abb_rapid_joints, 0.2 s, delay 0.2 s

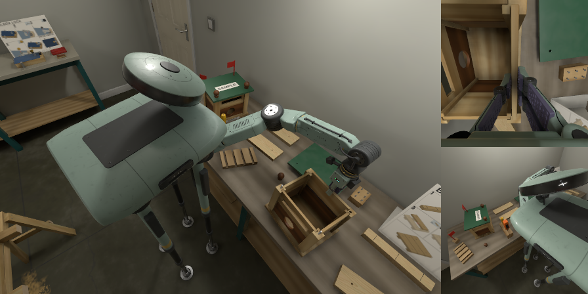R joints 32 114 86 67 -111 -103 5, 443 -550 208, 1 0 -100, 95 -30 1, 10. Torso joints 615. Base. Camera -158 -502 957, 46 45 -76, 69 -72 0
MoveAbsJ [32.0,114.2,85.9,67.4,-110.7,-102.9,4.8], vmax, fine, tool0;
g_MoveTo 9.5;
Set_torso [615.0];
Set_base [0.0,0.0,0.0];

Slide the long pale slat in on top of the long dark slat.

MoveAbsJ [31.5,113.1,86.0,69.0,-110.1,-101.9,4.1], vmax, fine, tool0;
g_MoveTo 7.0;
Set_base [-0.1,0.0,0.0];
